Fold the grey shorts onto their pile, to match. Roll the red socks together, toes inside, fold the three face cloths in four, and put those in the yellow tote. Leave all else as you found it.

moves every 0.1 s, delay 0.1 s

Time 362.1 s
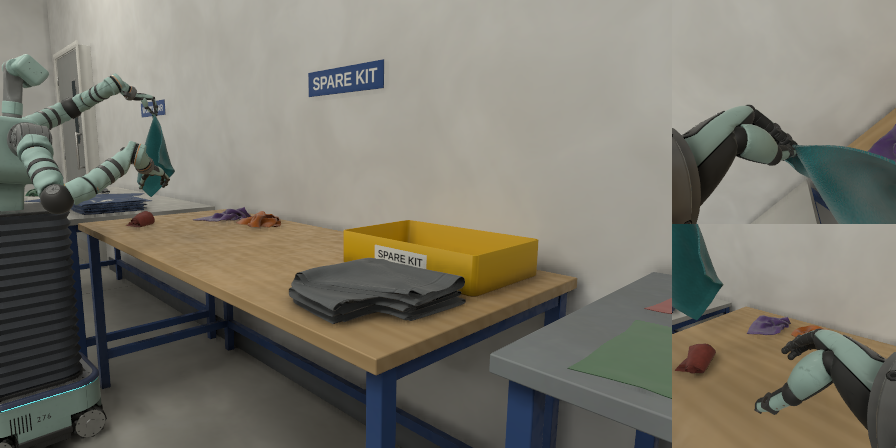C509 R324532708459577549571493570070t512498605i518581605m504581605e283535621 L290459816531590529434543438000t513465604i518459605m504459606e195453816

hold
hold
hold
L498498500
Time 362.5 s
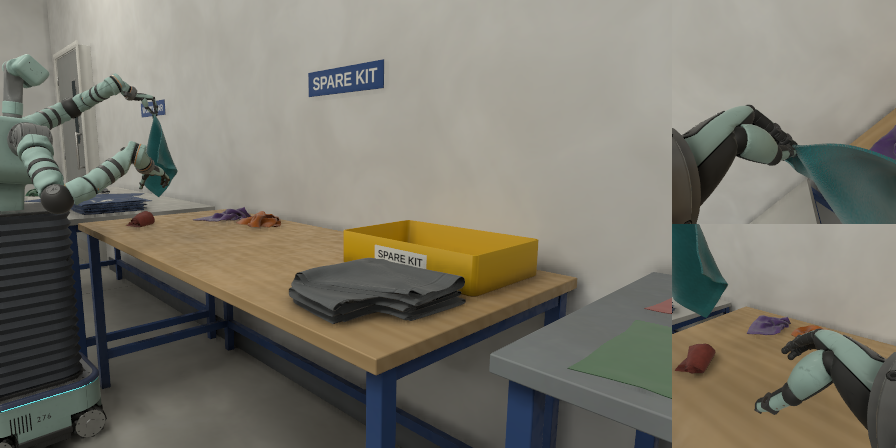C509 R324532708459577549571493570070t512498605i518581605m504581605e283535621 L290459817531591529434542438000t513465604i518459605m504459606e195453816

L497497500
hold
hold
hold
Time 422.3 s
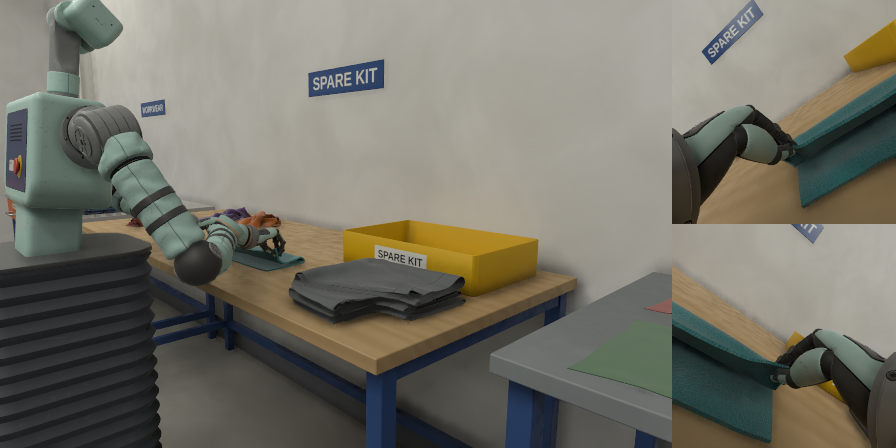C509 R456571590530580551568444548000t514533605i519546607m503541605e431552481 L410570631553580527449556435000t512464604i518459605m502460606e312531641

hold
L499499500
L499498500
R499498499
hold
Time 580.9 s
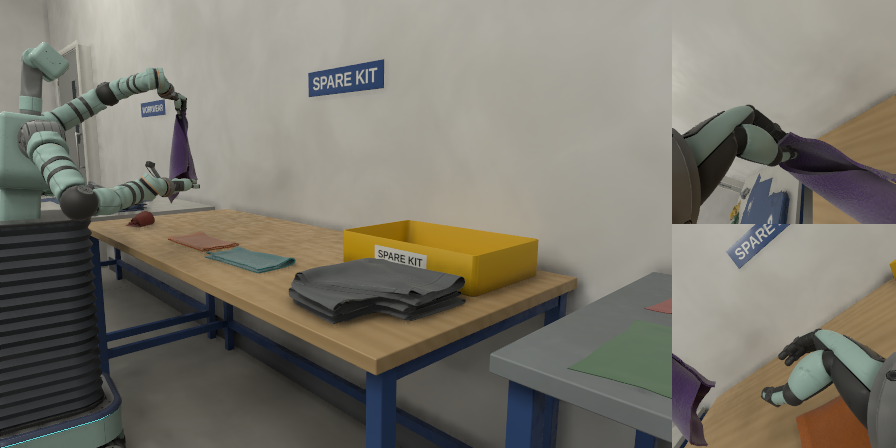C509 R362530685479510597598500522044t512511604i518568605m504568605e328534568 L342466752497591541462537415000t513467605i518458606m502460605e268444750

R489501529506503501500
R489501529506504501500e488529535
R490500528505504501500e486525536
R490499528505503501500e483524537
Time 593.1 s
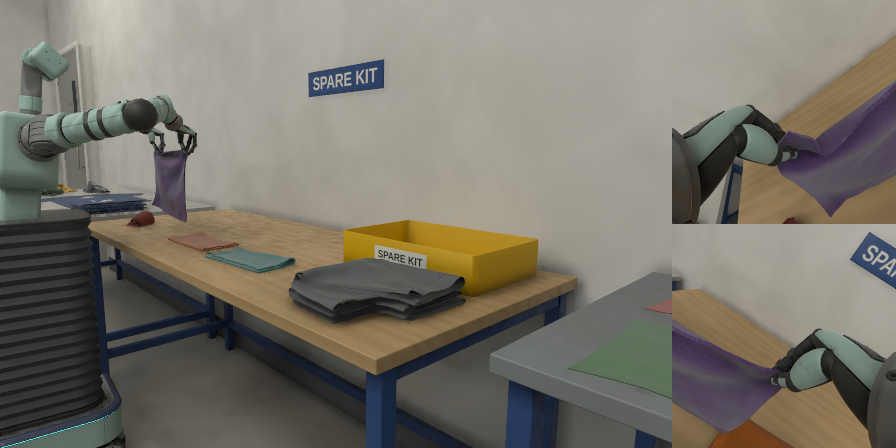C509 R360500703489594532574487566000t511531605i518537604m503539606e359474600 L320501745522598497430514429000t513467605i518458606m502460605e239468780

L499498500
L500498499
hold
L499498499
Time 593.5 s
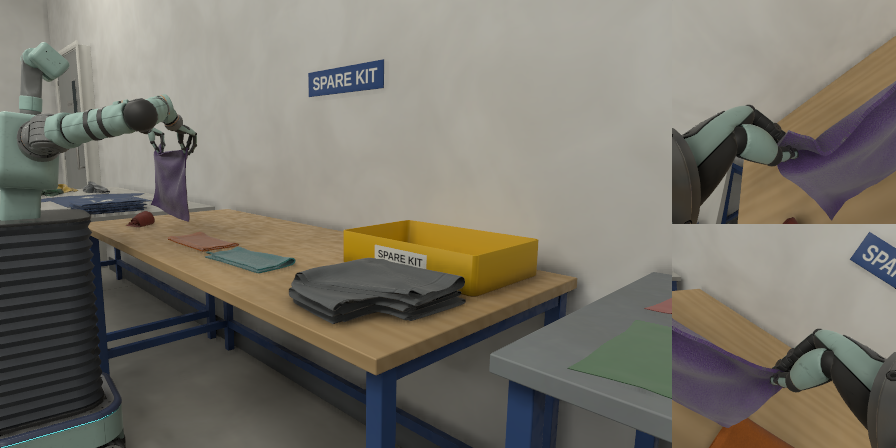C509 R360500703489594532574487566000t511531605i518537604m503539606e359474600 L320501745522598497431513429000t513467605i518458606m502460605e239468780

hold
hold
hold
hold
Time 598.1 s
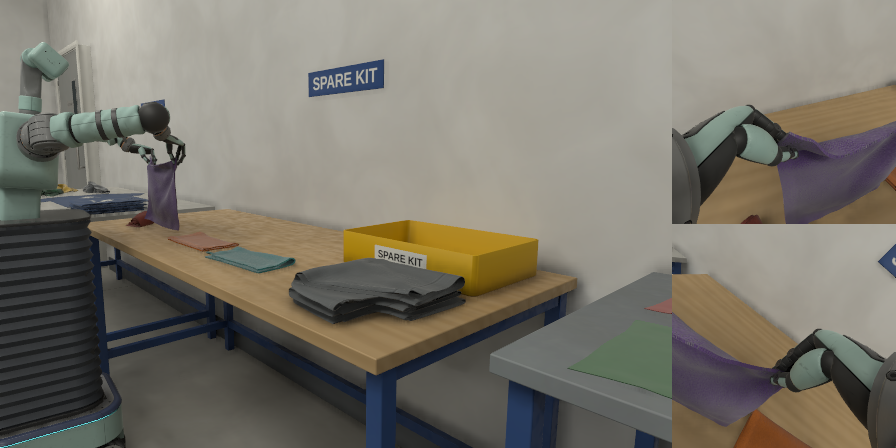C509 R346511718494597522575490566000t511531605i518537604m503539606e360474623 L306515761550576460431508428000t513467605i518458606m502460605e195478781

R514513509500500501500 L511516512
R513513510500500501500 L511516512
R513513510499500501500 L511515511500501500500
R513513510 L511515511
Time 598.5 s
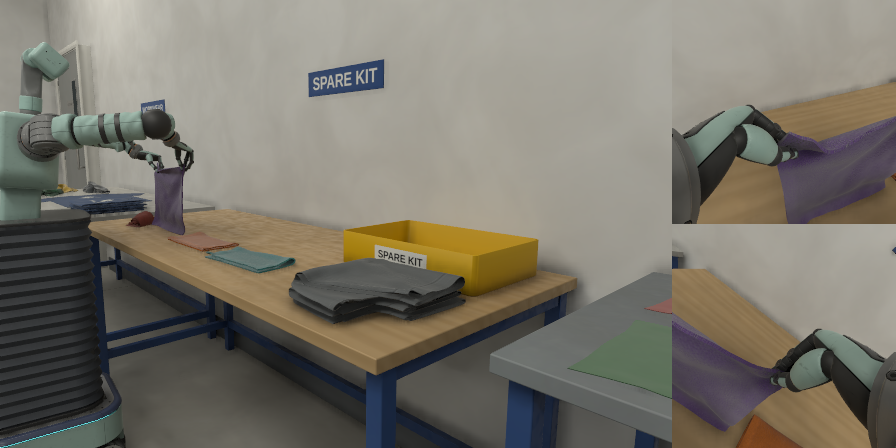C509 R352517722492597521575493566000t511531605i518537604m503539606e361479626 L311522767549576458430506429000t513467605i519458606m502460605e199483783

R513513510 L512515512500500500500
R513513511 L513515512
R513513511 L513514512
R514513511 L512514512
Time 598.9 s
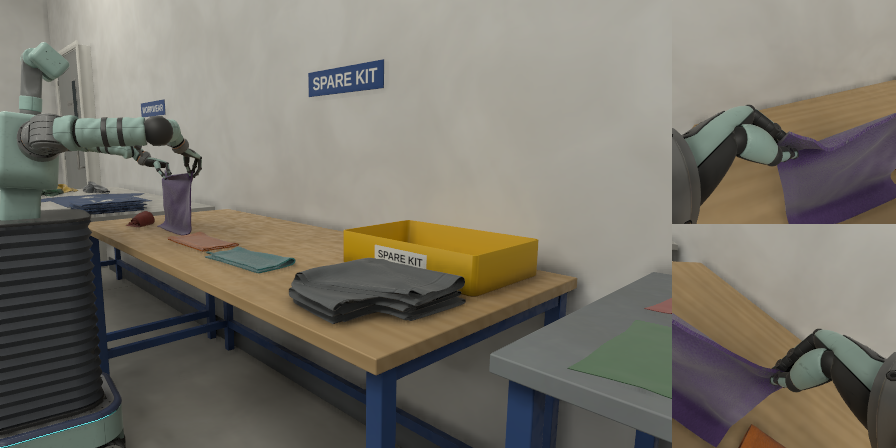C509 R358524728491598520575493566000t511531605i518537604m503539606e360484629 L317530773548576457429505430000t513467605i519458606m502460605e204489784

R514514511 L512514512
R513514511 L512514512
R512515510501500499500 L512515511501499500500
R512516510502500498500 L512515511501498499500
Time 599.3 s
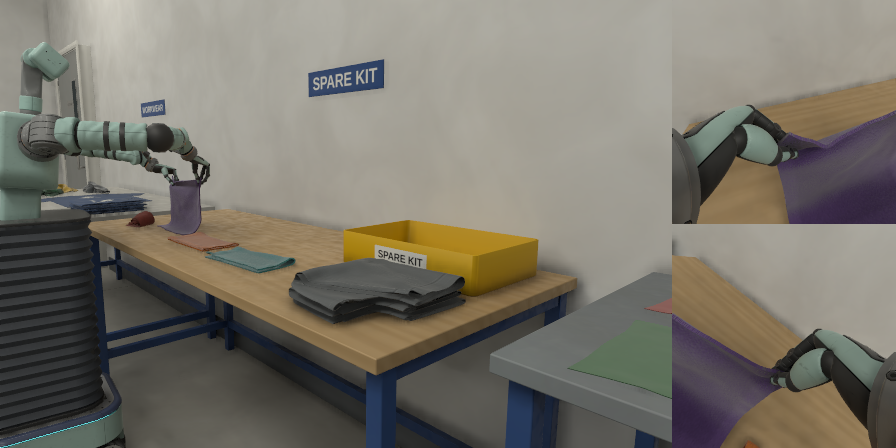C509 R364531734491598520575493566000t511531605i518537604m503539606e359489634 L322537778548576457429505430000t513467605i519458606m502460605e210495785

R513516511503501497500 L512516511502498498500
R513517511503501497500 L512517511503497498500
R510518509503501496500 L510518510503496497500
R507518505503501496500 L507518506503497497500
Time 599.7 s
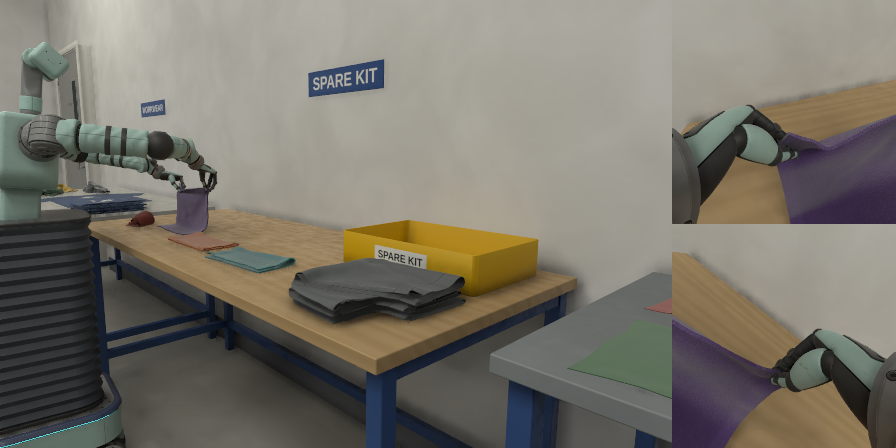C509 R370539739495597523575489565000t511531605i518537604m503539606e357495638 L328545784552576461432509428000t513467605i519458606m502460605e215502784

R501518499504501495500e499514499 L501517500503496497500
R495519494506502494500e500516493 L495517495504495496500
R490519489506502494500 L491517490504495496500
R487519487506502494500 L488516487504496496500
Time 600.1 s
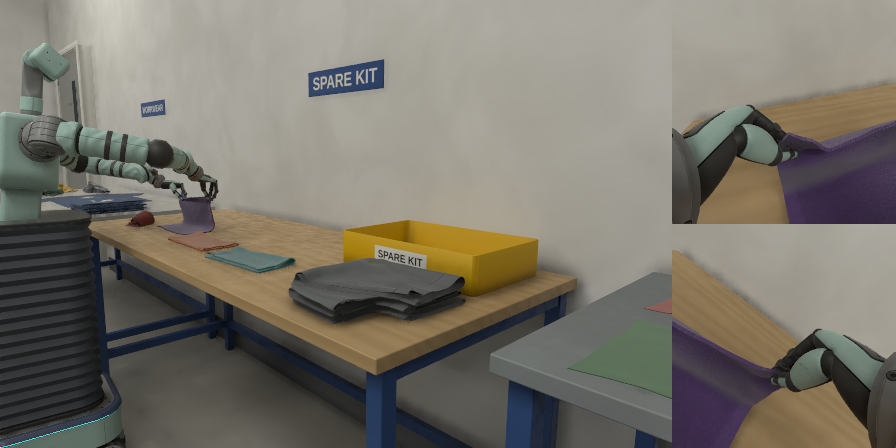C509 R370548739503595530575479562000t511531605i518537604m503539606e357501637 L328553784558575468437516424000t513467605i519458606m502460605e215513782

R487519486506502494500 L487515487504496496500
R487517486505501494500 L488513487504495496500
R486516486505501494500 L488512487503495496500
R486515486505502494500 L488511487503496496500
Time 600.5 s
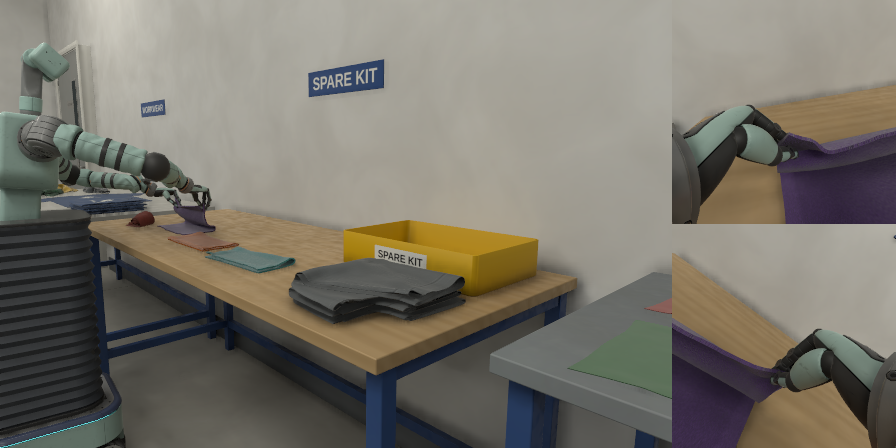C509 R364556734512592537574467558000t511531605i518537604m503539606e356511631 L323560779564573476443523421000t513467605i519458606m502460605e209526776

R488511488505502495500 L489508489503497497500
R490507490503501496500 L492505491502498497500e493512490
R495504494 Le497505495
R499501498501500500500 L499500498
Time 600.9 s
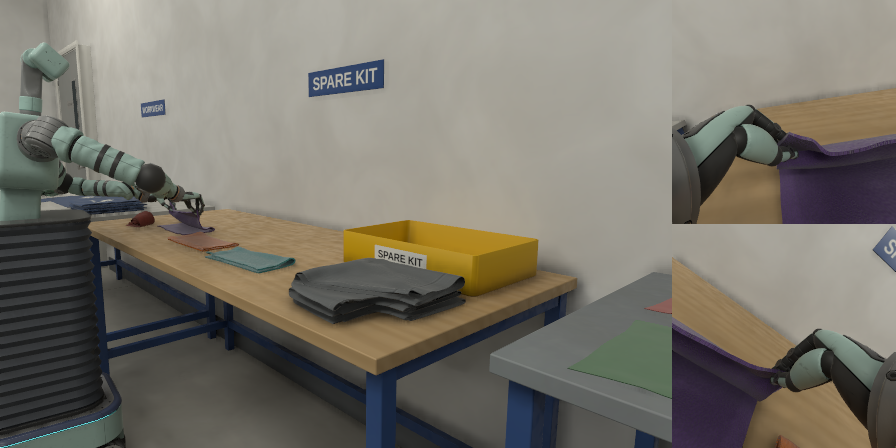C509 R360561729519589542573459555000t511531605i518537604m503539606e353520627 L319564775568571481447529420000t513467605i519458606m502460605e203534769

R500499499 L499499499
hold
hold
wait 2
R500498498
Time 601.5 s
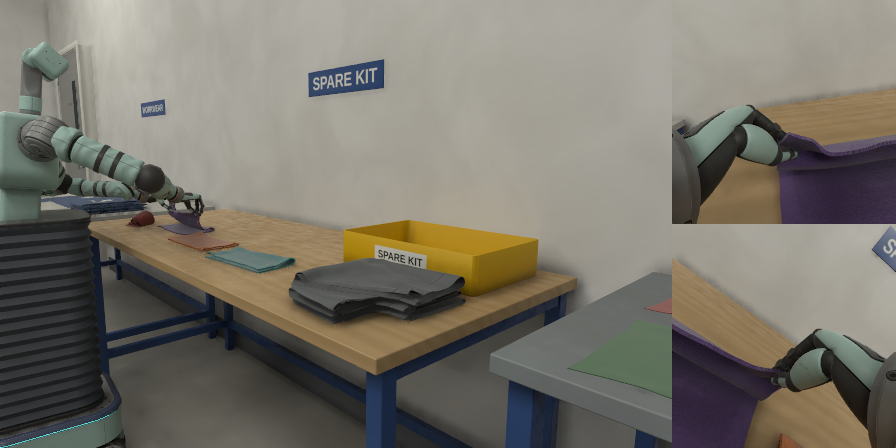C509 R360561729519589543573459554000t511531605i518537604m503539606e353521626 L319564775568571481447529420000t513467605i519458606m502460605e203535769

hold
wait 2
R497501497501500499500 L498500498501499500500
R495503495502501498500 L497502496503499500500
R493506493502501497500e497509497 L496504494504499501500
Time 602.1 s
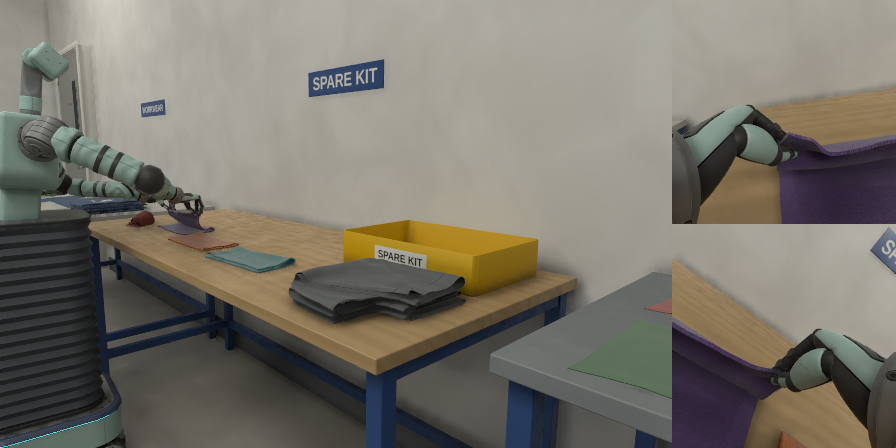C509 R359562729519588543573457554000t511531605i518537604m503539606e353521625 L319564775568571482448529420000t513467605i519458606m502460605e203535768

R491509491503502496500e495511496 L495505493504499501500
R490511490504502496500 L494507492505499501500
R490511490504502496500 L493507492505499500500
R489511490503502496500 L494507492505498500500
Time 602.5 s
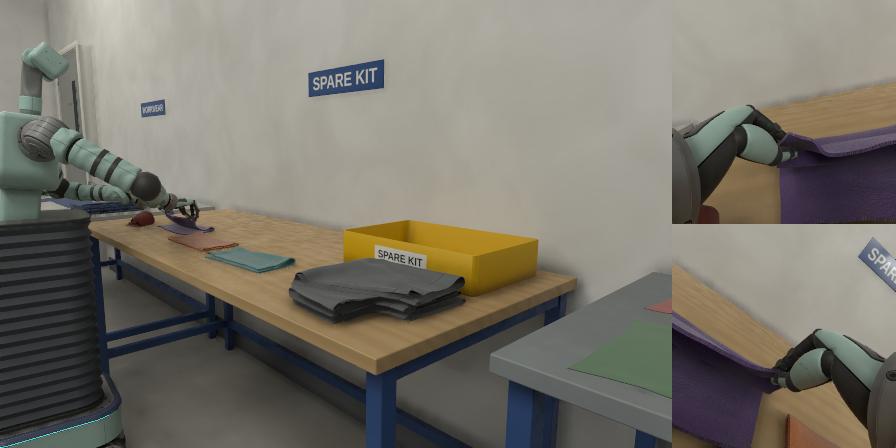C509 R356566725525585547572451550000t511531605i518537604m503539606e351526623 L317568772567573488449534421000t513467605i519458606m502460605e201539765

R489510490503502496500 L494507492505498501500
R490510490503501496500 L494507492505499501500
R491510490503502496500 L494507492506500501500
R491511490503502496500 L494508492506500502500
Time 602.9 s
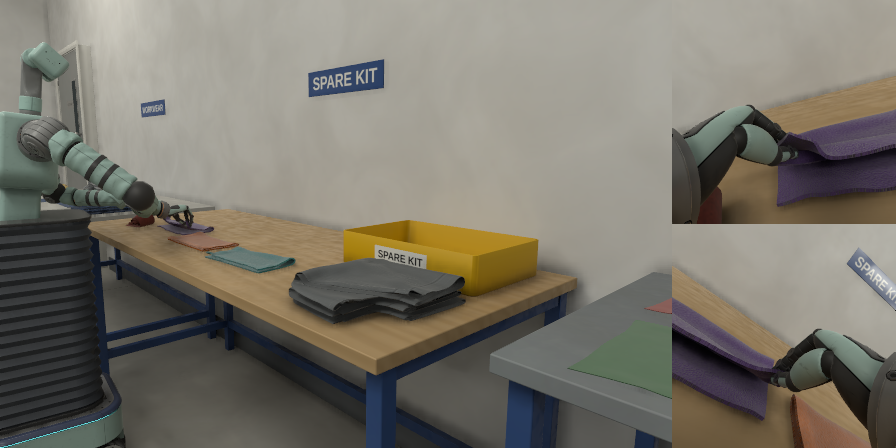C509 R351571721531581550570445546000t511531605i518537604m503539606e347533620 L314572770567574495450540423000t513467605i519458606m502460605e199544760

R491510491503502496500e493510496 L494507493505499502500
R492508492 L495506494504499501500
R494505494502501498500 L496504496503500501500
R497502497 L498501497
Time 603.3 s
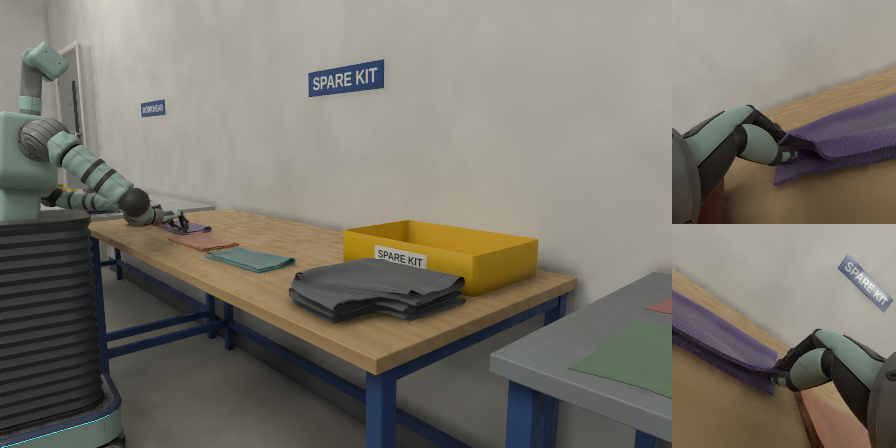C509 R348575718536578552569441542000t511531605i518537604m503539606e343538618 L312575767565576500449543425000t513467605i519458606m502460605e198547756

R499500498 L499500498501500500500
L499499499
hold
Rt505531484
R500498499t504523490i498491495m501495496 L499498500t502478489i498513493m501503497
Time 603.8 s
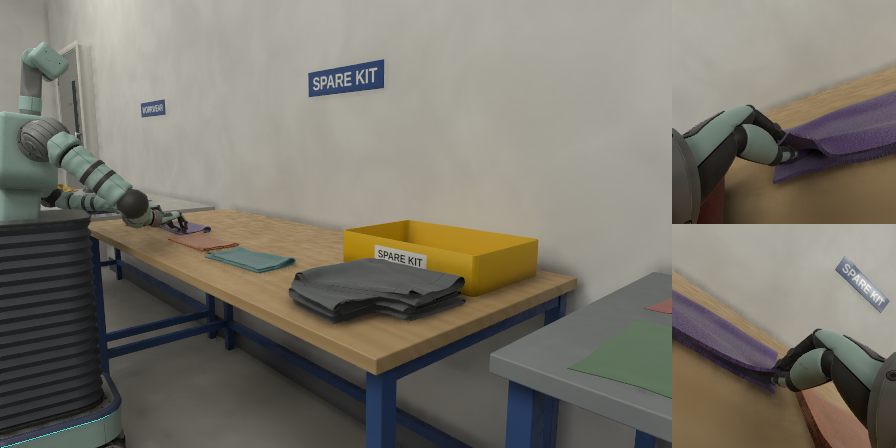C509 R348576718537577553568439541000t511531605i518537604m503539606e342539618 L312576767565576501449544426000t513467605i519458606m502460605e198547755

R500497499t502506497i500506500m501508499 L499497500t500496497i499498499m501492500
R500496499t501493499i500517501m500515499 L499496499t500510500i500487500m500484501
R500495499t501490500i499519502m501515500 L500495499t501513500i501486499m501484500e502496505
R499495499t501488500i498516500m501512499 L500495500t501514500i501486499m501487500e502496505
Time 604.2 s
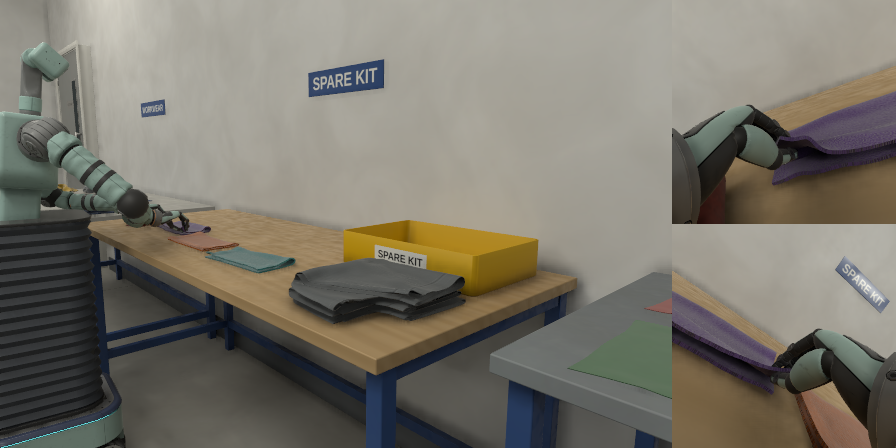C509 R348575718537577552568439541006t512530604i518548605m503550605e342539617 L312575767565576501449544426008t513471604i518450605m503450605e197547756

R499495499t500495500i499506500m501504500 L500495500t500506500i500494500m501495500
R500496499t500499500i500500499 L499496499t500501500i500499500m500499500
R500497499i501498500 L499496498m500501500
R499497499 Lm500501500
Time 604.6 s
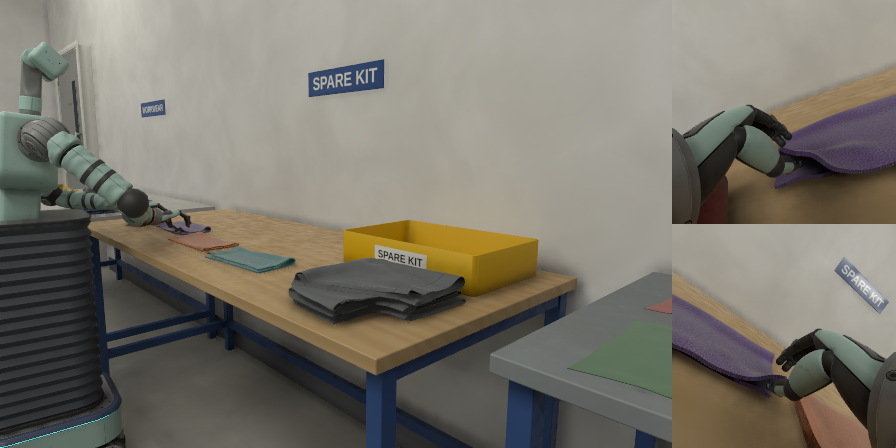C509 R348574718537577552568439541022t513522604i517557605m504557605e343538617 L312574767564576501449544426025t513479604i518442605m504442605e198546757

L500498499
hold
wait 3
R499499500
hold
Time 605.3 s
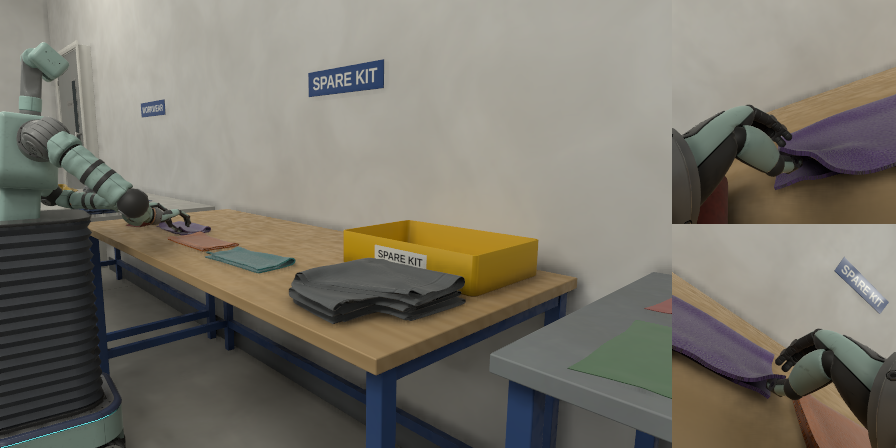C509 R348574718537577552568439541021t513523604i518556605m504556605e343538617 L312574767565576501449544426024t513479604i518442605m504443605e198546757

hold
hold
R497499496 L497498497500501501500
R494498492 L493497495
R492497489499500501500 L490494493501502502500
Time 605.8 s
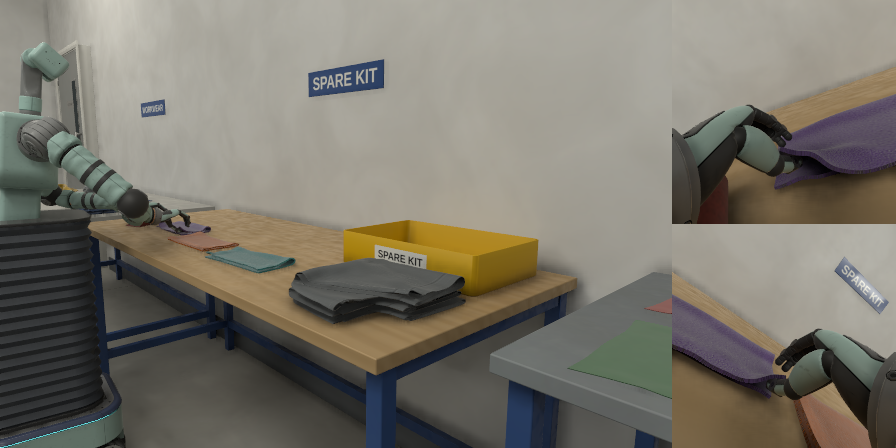C509 R347574717537577552568439541021t513523604i518556605m504556605e343539617 L311573767564577501448544426024t513479604i518442605m504443605e197546757

R492496488 L489492492501503503500
R494494489498499502500 L490490494501505505500
R497491490497498504500e509490492 L491488496501507506500
R501486491497497507500 L493484498502508508500
